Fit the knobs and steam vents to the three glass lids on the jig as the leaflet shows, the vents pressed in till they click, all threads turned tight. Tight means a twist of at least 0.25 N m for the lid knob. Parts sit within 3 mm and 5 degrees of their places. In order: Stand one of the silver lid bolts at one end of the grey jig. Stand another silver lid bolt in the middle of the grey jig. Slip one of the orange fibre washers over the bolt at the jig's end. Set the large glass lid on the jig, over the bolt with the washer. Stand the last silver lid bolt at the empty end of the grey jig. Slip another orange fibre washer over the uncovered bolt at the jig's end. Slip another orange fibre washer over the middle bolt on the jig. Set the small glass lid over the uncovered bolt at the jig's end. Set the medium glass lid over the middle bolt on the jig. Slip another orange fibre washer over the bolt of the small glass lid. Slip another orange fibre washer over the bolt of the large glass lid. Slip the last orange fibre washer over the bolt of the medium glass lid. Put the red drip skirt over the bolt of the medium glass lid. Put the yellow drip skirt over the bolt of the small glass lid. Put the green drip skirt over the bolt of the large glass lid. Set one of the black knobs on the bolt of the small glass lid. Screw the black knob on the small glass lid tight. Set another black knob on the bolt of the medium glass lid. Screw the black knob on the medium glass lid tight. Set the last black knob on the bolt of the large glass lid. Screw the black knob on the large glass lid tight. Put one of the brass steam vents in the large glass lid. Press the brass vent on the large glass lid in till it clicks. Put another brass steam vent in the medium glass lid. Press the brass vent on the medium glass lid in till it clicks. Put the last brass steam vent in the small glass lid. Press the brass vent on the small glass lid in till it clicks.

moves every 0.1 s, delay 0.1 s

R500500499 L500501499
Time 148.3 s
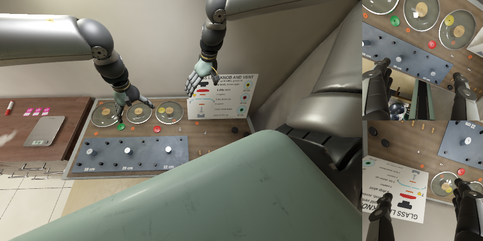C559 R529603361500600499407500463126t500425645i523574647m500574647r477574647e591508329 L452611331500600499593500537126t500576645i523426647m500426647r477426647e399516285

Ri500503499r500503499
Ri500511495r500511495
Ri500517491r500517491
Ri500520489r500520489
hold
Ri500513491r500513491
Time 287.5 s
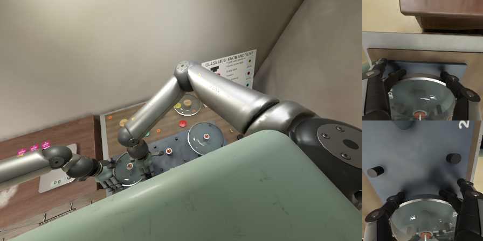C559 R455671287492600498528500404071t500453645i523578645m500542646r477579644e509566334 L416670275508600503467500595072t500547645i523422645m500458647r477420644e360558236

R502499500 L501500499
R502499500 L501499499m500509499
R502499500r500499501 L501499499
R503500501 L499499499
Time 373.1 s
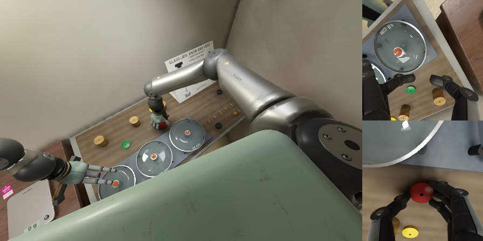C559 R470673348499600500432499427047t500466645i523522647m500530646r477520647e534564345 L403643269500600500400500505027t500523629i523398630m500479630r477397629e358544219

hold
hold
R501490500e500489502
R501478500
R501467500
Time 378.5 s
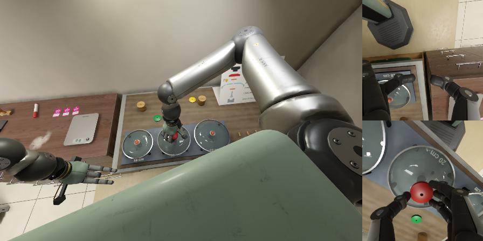C559 R492653321498600500431498427047t500466645i523522647m500530647r477520647e553550349 L403643269500600500400500505027t500523629i523398630m500479630r477397629e358544219

R500504500
R500504501
R500504500
R501503500
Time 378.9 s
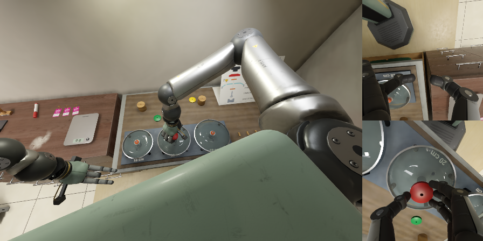C559 R491655321498600500431498427047t500466645i523522647m500530647r477520647e553551349 L403644269500600500400500505027t500523629i523398630m500479630r477397629e358544219

R501503499
hold
R501502499
hold
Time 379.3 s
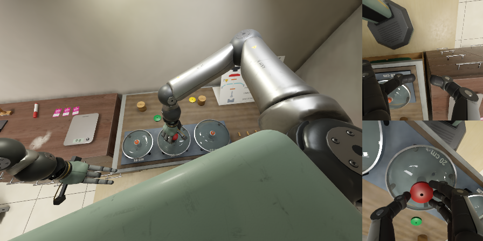C559 R491655321498600500431498427047t500466645i523522647m500530647r477520647e552552349 L403643269500600500400500505027t500523629i523398630m500479630r477397629e358544220

hold
hold
R501503500
R501506500
R501508499
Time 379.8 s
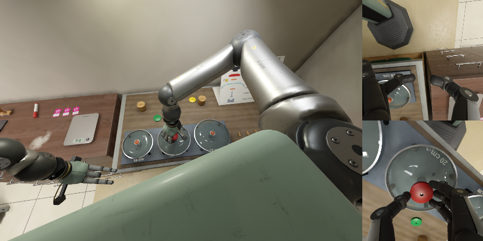C559 R491656321498600500431498427047t500466645i523522647m500530647r477520647e552552349 L403643269500600500400500505027t500523629i523398630m500479630r477397629e358544220

R501507499
R501504499
hold
hold
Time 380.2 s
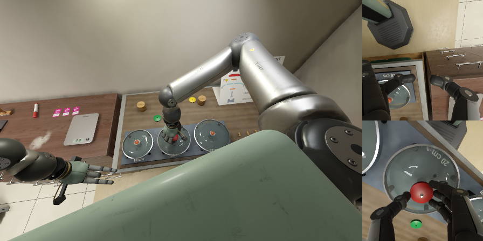C559 R491659321498600500431498427047t500466645i523522647m500530647r477520647e552554349 L403644269500600500400500505027t500523629i523398630m500479630r477397629e358544219

Rt500502500i500498500m500499500r500499500
Rt500501500i500500501m500500501r500500501
Rt500499500i500501500m500501500r500501500
Rt500499500
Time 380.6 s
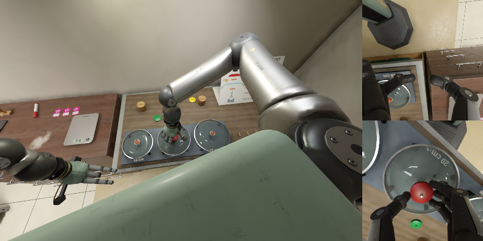C559 R491658321498600500431498427048t500465645i523522647m500531647r477520647e552554349 L403644269500600500400500505027t500523629i523398630m500479630r477397629e358544220

Rt500498500i500501499m500501499r500502499
Ri500502500m500502500
Rt500495500i500506500m500505500r500506500
Rt500492500i500512500m500508500r500512500
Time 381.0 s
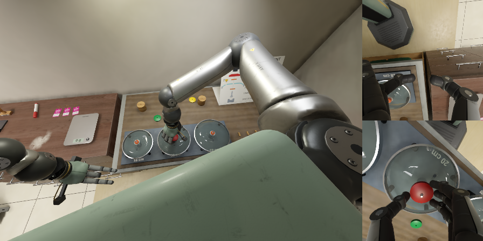C559 R491658321498600500431498427050t500464645i523524647m500532647r477522646e552554349 L403644269500600500400500505027t500523629i523398630m500479630r477397629e358544220

Rt500494500i500513500m500506500r500514500
Rt500497500m500503500r500512500
Rt500501500
hold
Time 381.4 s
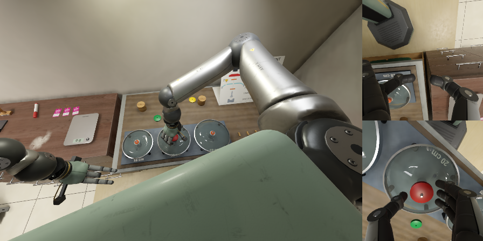C559 R491658321498600500431498427062t500458645i523536647m500538647r477535647e552554349 L403644269500600500400500505027t500523629i523398630m500479630r477397629e358544220

Rt500503500
Rt500502500
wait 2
R501495499 L489498500
R501489501 L475496501
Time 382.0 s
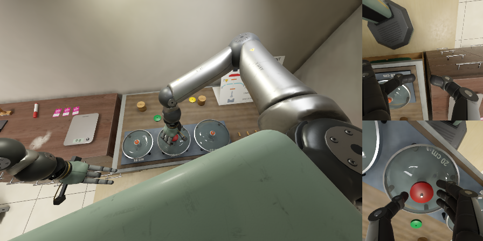C559 R491658321498600500431498427060t500460645i523537647m500538647r477537647e552554349 L403643269500600500400500505027t500523629i523398630m500479630r477397629e358544219

R505484510e510485501 L462495501
R510484521e518482501 L454497501
R515487536e525485499 L450500502
R518493546e528489498 L452503503
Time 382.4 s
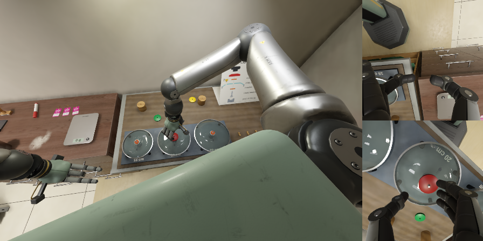C558 R494651328498600500431498427060t500460645i523537647m500538647r477537647e557548349 L385641270500600500400500505027t500523629i523398630m500479630r477397629e358545209

R520497551e526492497 L459504502
R520499550e523494497 L470505501
R520502550501500500500e516497497 L484504500
R520506550501500499500e512499499
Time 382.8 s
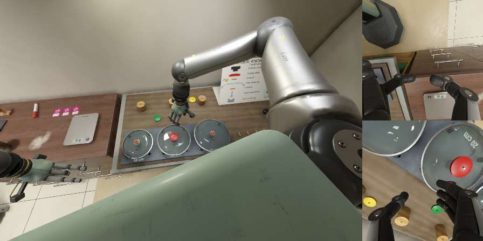C559 R502650349498600499431498427060t500460645i523537647m500538647r477537647e568544348 L369643271500600500400500505027t500523629i523398630m500479630r477397629e359547203

R520508549e507502499
R520509549e503501500
R519511548 Le500502500
R518511548
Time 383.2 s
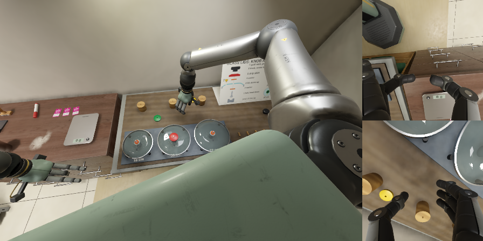C559 R511654371499600499431499427060t500460645i523537647m500538647r477537647e572546347 L368644271500600500400500505027t500523629i523398630m500479630r477397629e359547204

R517515542501500499500
R515514541
R516517538
R515518537
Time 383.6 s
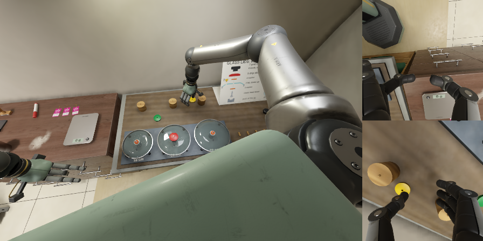C559 R518659390500600500431499427060t500460645i523537647m500538647r477537647e568549348 L368643271500600500400500505027t500523629i523398630m500479630r477397629e359547203

R514519535
R513519531
R508517519
R503513506
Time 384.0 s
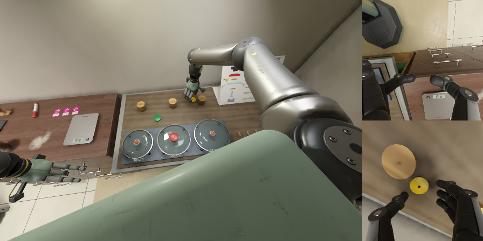C559 R524667405499600500431499427060t500460645i523537647m500538647r477537647e558557348 L368643271500600500400500505027t500523629i523398630m500479630r477397629e359547203

R501507500
hold
hold
hold
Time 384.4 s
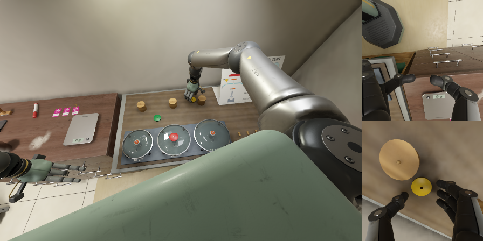C559 R524669405499600500431500427060t500460645i523537647m500538647r477537647e556560348 L368643271500600500400500505027t500523629i523398630m500479630r477397629e359547203

hold
R502504499
R503508498
R503510498
R502509498
